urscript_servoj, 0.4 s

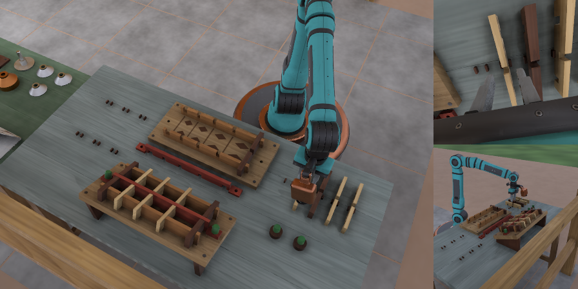R joints -41 0 107 0 73 24, 499 385 76, 0 0 -100, -29 96 0, 37. Camera 1169 651 1175, -41 -42 -81, -71 70 0
servoj([-0.7212, -0.0044, 1.8644, -0.0024, 1.2822, 0.4256])
rq_move(170)

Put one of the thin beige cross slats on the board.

servoj([-0.7209, 0.0149, 1.9315, -0.0018, 1.1937, 0.4253])
